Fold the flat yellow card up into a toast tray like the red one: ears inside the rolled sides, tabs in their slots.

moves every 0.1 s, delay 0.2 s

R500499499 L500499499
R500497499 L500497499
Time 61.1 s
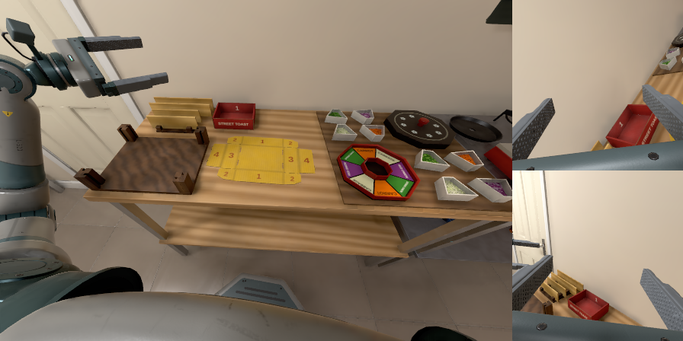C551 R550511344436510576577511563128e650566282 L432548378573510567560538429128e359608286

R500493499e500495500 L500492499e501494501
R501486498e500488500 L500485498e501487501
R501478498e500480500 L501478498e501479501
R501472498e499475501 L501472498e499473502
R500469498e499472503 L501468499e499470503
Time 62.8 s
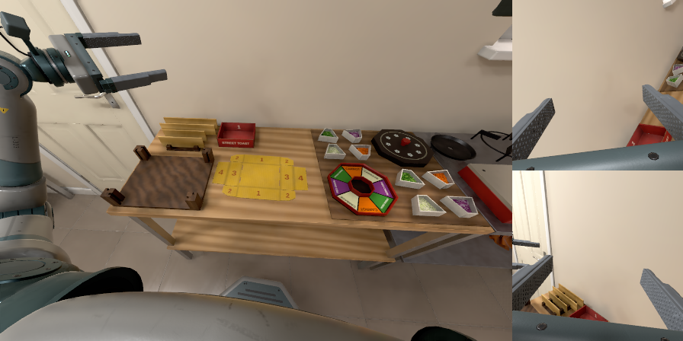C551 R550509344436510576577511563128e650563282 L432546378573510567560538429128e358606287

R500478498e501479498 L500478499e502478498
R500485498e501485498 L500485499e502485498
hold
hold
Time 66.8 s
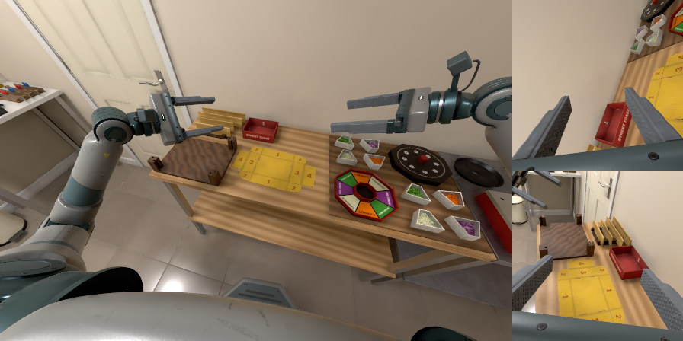C551 R561584356427547549556500583128e653596263 L475589367579526556525570433070e374628287

R514592512494490487500 L549555486507507512500e535528499
R514588511494490487500 L546553487507507512491
R513581510494490487500 L542550488507506512500
R511574508494490487500 L538546489507506513492
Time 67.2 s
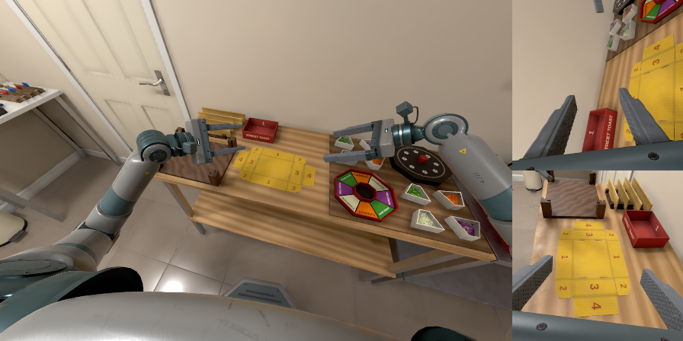C551 R565613360428559538546499589128e649602263 L490606364579532552510577437062e383635287

R510565507494491487500 L533541490507507513500
R509555505495491487500 L527534491507507512500
R506536503497494491500 L517522494505505508500
hold
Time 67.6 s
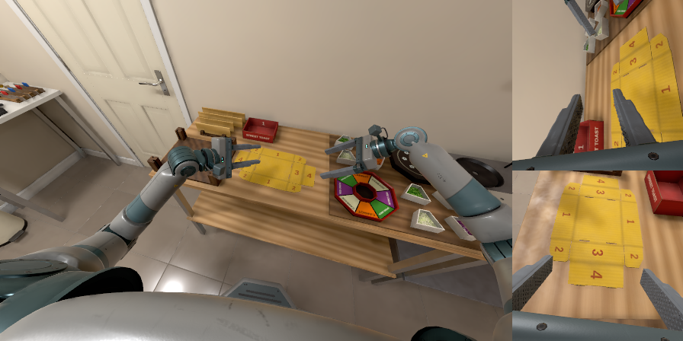C551 R570642363435572523533500594128e642608270 L505624360577540549492583445045e394642287

hold
R500500499500500499500
R500499499 L499499499
hold
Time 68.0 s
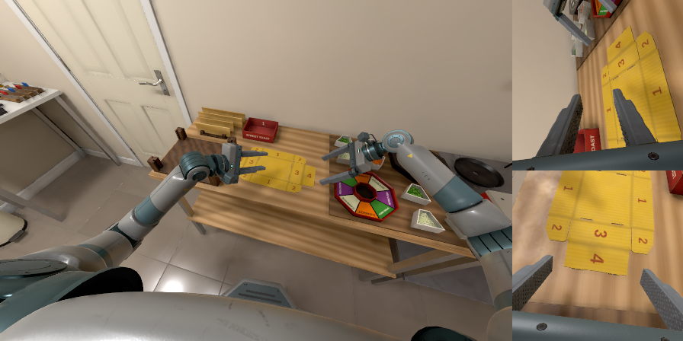C551 R571649364438576519529500596128e641609272 L508628359577543548486584448045e395643287

hold
hold
R499498498
L499498498
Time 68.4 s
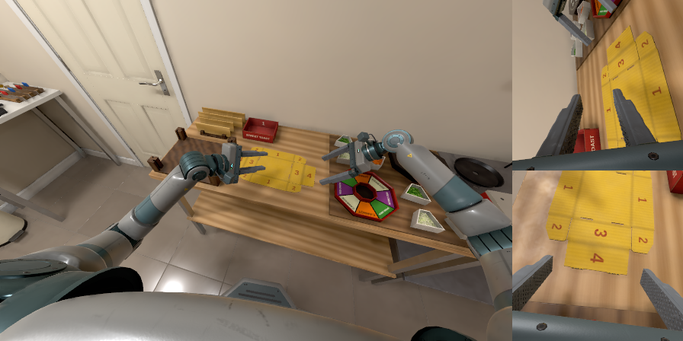C551 R571649364438576519529500596128e641609272 L508628359577543548486584448045e395643287

R499498499
hold
hold
hold
R488513503
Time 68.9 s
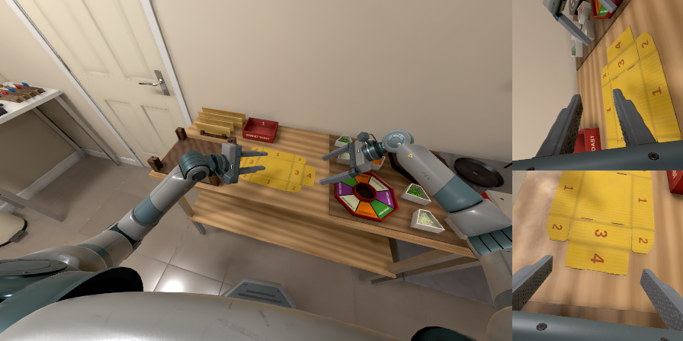C551 R571649364438576519529500596128e641608272 L508628359577543548486584448045e395643287

R478527506500501500500
R473533507
R476528507
R483519505
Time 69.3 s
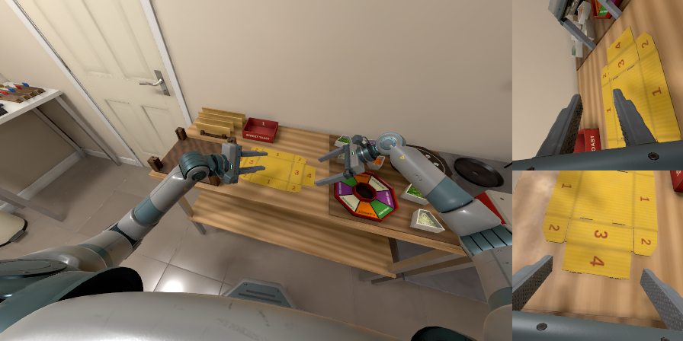C551 R566656366438576519530500595128e638612274 L508628359577543548486584448045e395643287

R489512502
R494506500
R497502500
R498501500500500500488
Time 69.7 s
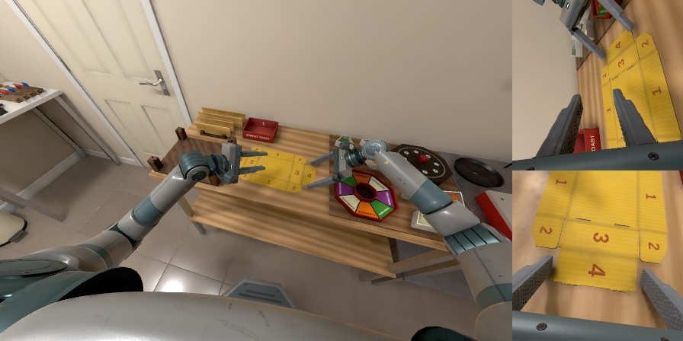C551 R561661367439576519530500595128e634615275 L508628359577543548486584448045e395643287

L499500500
hold
hold
hold
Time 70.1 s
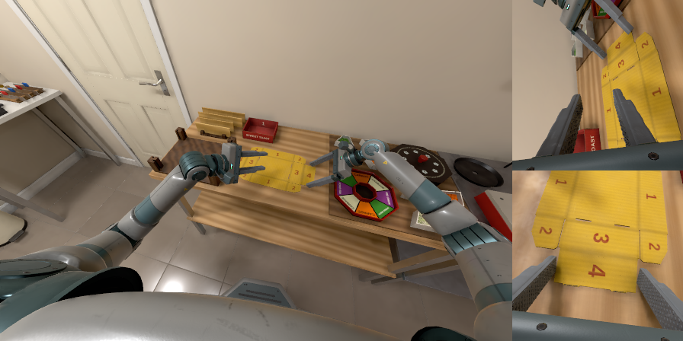C551 R561661368439576519530500595118e634615276 L508628359577543548486584448045e395643288

hold
R504493499494499502500 L498501501
R508486500488499504500 L497503502
R511480501483498505500 L497503502
R511477502482498505500 L498501501
R508478503482498505500
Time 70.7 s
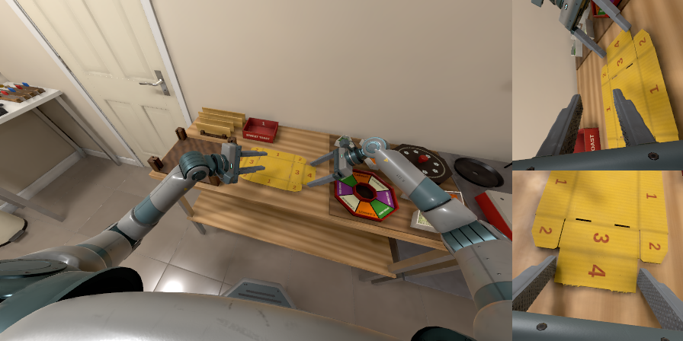C551 R563659368436576513529509595118e633613280 L508629359577543548486584448045e394642287

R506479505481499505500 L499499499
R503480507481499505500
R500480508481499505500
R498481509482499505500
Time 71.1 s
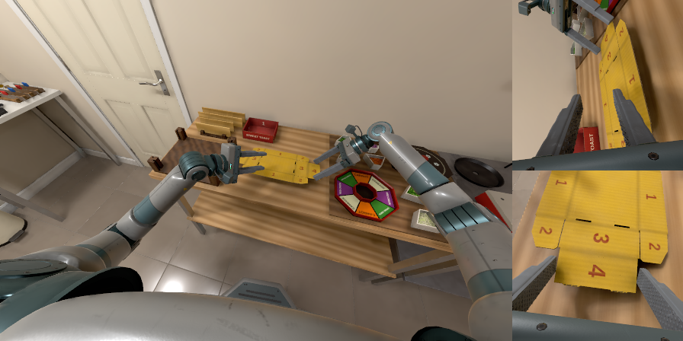C551 R566652369431573495526531591118e628607291 L507629360577543548486584448045e394642287

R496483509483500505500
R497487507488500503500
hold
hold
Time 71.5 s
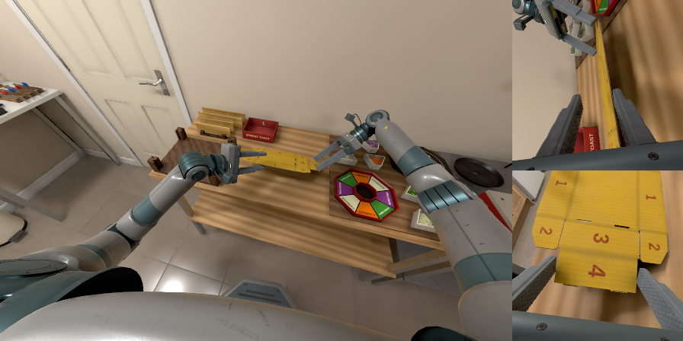C551 R565646372427565479523552583117e619601302 L507629360577543548486584448045e394642287

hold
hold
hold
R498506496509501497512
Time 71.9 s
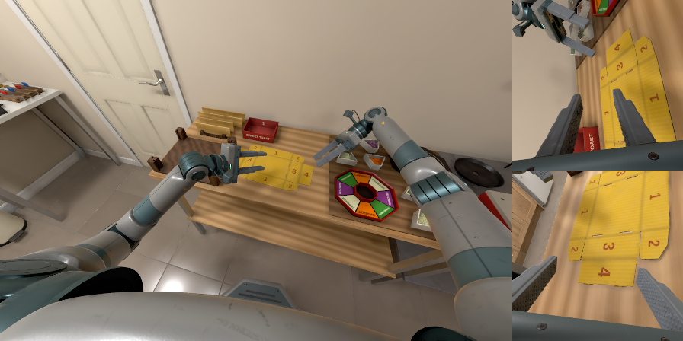C551 R565645373427564477522554581116e618600303 L507629359577543548486584448045e394642287

R497512492518502494500
R497516488526503492500
R497516486530504491500
R497517487531504491500
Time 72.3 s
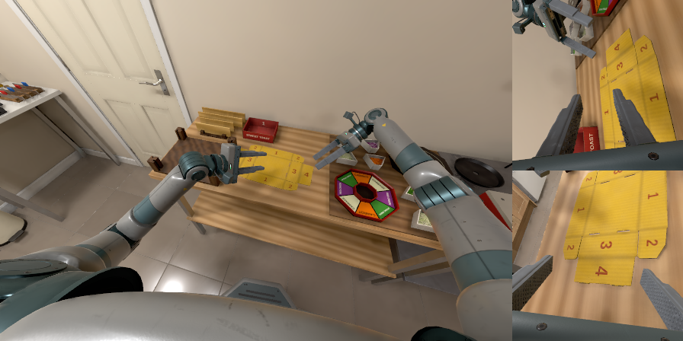C551 R565648372430570486526543586128e625605294 L508629359577543548486584448045e394642286

R496516488531504491500
R496511491523502494500
hold
hold
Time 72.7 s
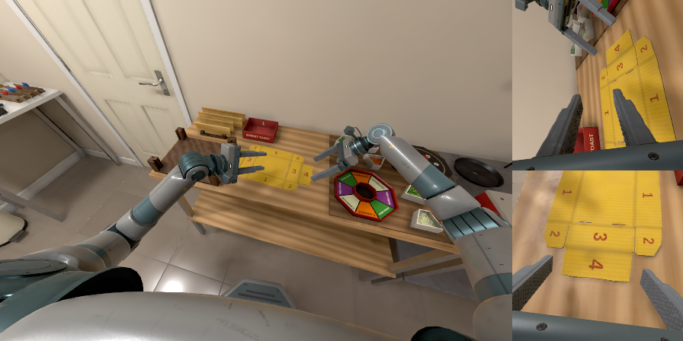C551 R564654368438577516533507594128e636611277 L507629360577543548486584448045e394642287

hold
R499499499500500500500
hold
hold
